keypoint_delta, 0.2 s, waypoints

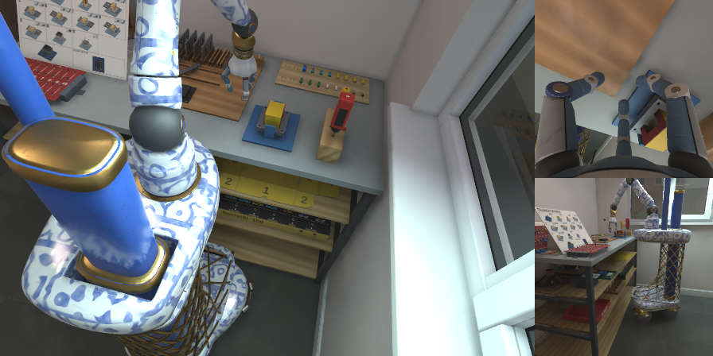R -17 683 922, 0 99 11, 97 2 -23, 48, tips 0 -39 147, 25 14 147, -24 14 147. Base. Camera 1628, 8 78 62, 99 -10 0

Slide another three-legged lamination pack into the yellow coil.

R470500558514500501486500507t500513500i496498500m505498500 B500500500
